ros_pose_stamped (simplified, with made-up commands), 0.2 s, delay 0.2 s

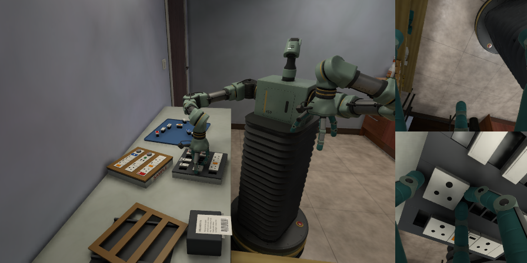R 538 -148 55, 2 1 -100, -86 -51 -2, 41, tips 0 -58 147, 12 6 147, -11 7 147. L 355 279 295, 0 0 -100, 0 -100 0, 142, tips 0 82 147, 71 -41 147, -71 -41 147. Base. Camera 1161 496 658, -62 -65 -43, -72 69 -1
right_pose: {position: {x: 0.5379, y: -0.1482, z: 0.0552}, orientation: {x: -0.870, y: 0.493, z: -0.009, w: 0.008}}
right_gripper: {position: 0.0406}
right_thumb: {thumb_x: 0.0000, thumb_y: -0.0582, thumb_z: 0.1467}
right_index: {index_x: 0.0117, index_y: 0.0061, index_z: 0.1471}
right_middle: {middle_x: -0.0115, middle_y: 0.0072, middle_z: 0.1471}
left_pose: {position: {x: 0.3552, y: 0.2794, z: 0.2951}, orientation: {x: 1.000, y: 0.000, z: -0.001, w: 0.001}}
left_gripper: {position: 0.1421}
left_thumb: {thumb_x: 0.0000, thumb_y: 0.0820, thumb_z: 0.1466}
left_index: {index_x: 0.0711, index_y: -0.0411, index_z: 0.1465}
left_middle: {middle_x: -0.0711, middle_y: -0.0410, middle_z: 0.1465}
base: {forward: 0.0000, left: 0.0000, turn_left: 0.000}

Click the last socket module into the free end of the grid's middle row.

right_pose: {position: {x: 0.5380, y: -0.1489, z: 0.0661}, orientation: {x: -0.870, y: 0.493, z: -0.009, w: 0.008}}
right_gripper: {position: 0.0370}
right_thumb: {thumb_x: 0.0000, thumb_y: -0.0590, thumb_z: 0.1471}
right_index: {index_x: 0.0114, index_y: 0.0065, index_z: 0.1438}
right_middle: {middle_x: -0.0085, middle_y: 0.0002, middle_z: 0.1431}
left_pose: {position: {x: 0.3560, y: 0.2795, z: 0.2948}, orientation: {x: 1.000, y: 0.000, z: -0.001, w: 0.001}}
base: {forward: 0.0000, left: 0.0001, turn_left: 0.000}
